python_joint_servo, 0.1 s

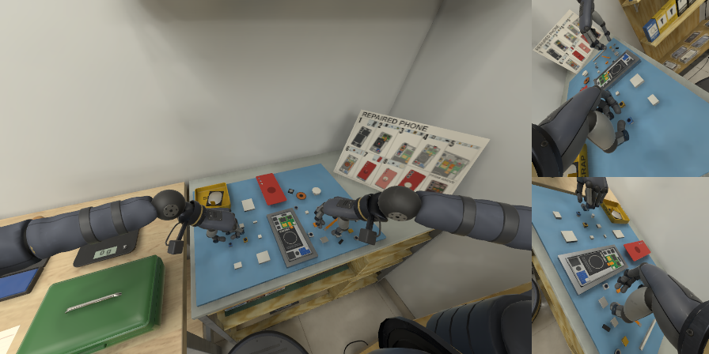R joints 92 93 -111 138 64 -42 19, 372 -279 968, 1 0 -100, 83 56 0, 27, tips 16 26 124, 23 68 125, 6 68 125, -10 40 66, -22 39 59. L joints 79 40 -98 109 96 -42 -30, 429 26 931, 0 -5 -100, 2 100 -5, 5, tips 17 -33 106, 18 -61 107, 7 -43 74, -10 -40 66, -22 -39 59. Torso joints 740. Base. Camera 131 -20 1457, 71 -18 -68, -24 -97 0
right.servo_j([1.608, 1.625, -1.933, 2.413, 1.116, -0.734, 0.328])
right.gripper.move(0.027)
right.move_thumb(0.016, 0.026, 0.124)
right.move_index(0.023, 0.068, 0.125)
right.move_middle(0.006, 0.068, 0.125)
right.move_ring(-0.010, 0.040, 0.066)
right.move_little(-0.022, 0.039, 0.059)
left.servo_j([1.377, 0.695, -1.715, 1.904, 1.674, -0.729, -0.522])
left.gripper.move(0.005)
left.move_thumb(0.017, -0.033, 0.106)
left.move_index(0.018, -0.061, 0.107)
left.move_middle(0.007, -0.043, 0.074)
left.move_ring(-0.010, -0.040, 0.066)
left.move_little(-0.022, -0.039, 0.059)
torso.move(0.740)
base.move(0.000, 0.000, 0.000)

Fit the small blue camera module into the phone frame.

right.servo_j([1.606, 1.623, -1.936, 2.412, 1.110, -0.731, 0.331])
right.gripper.move(0.030)
right.move_thumb(0.015, 0.024, 0.124)
right.move_index(0.023, 0.069, 0.125)
right.move_middle(0.006, 0.070, 0.125)
right.move_little(-0.021, 0.039, 0.060)
left.servo_j([1.383, 0.701, -1.768, 1.933, 1.546, -0.652, -0.353])
left.move_index(0.018, -0.062, 0.107)
left.move_middle(0.006, -0.043, 0.075)
left.move_little(-0.021, -0.039, 0.059)
torso.move(0.741)
